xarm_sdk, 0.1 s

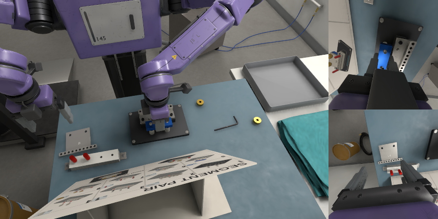R 440 -222 1041, 0 0 -100, -5 100 0, 94. L 466 85 969, 0 0 -100, -100 2 0, 29. Base. Camera 817 40 1537, -57 10 -81, 21 98 -2
right.set_servo_cartesian([439.7, -222.4, 1041.3, 179.7, 0.0, -176.9])
right.set_gripper_position(849)
left.set_servo_cartesian([465.9, 84.9, 968.6, 179.9, -0.2, -91.2])
left.set_gripper_position(265)
base.move(0.0, 0.0, 0.0)

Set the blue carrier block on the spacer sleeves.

right.set_servo_cartesian([440.1, -222.3, 1041.1, 179.7, 0.0, -176.9])
right.set_gripper_position(850)
left.set_servo_cartesian([466.0, 84.9, 961.5, 180.0, -0.1, -91.1])
left.set_gripper_position(174)
